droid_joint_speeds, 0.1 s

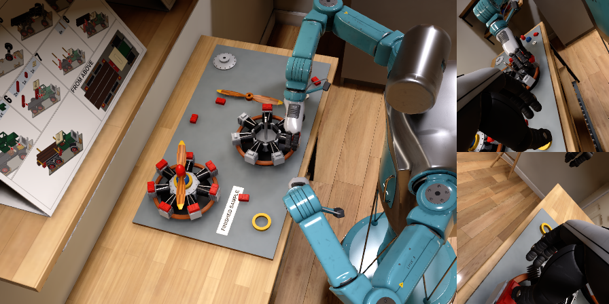R joints 104 50 -87 126 93 -56 -1, 418 -89 116, 0 -1 -100, 24 97 -1, 42, tips 15 18 124, 21 74 126, 4 74 126. L joints 86 58 -44 116 114 -89 -25, 417 203 214, 0 0 -100, -7 100 0, 28, tips 15 -25 125, 22 -68 126, 4 -68 126. Torso joints 212. Base. Camera 491 908 1427, 8 -59 -81, -100 -3 -7

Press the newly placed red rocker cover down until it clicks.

[0.00, 0.00, 0.00, 0.00, 0.00, 0.00, 0.00, 0.59, 0.000, 0.000, 0.000, 0.000, 0.000, 0.000, 0.000, 0.000, 0.000, 0.00, 0.00, 0.00, 0.00, 0.00, 0.00, 0.00, 0.70, 0.000, 0.000, 0.000, 0.000, 0.000, 0.000, 0.000, 0.000, 0.000, 0.000, 0.000, 0.000, 0.00]
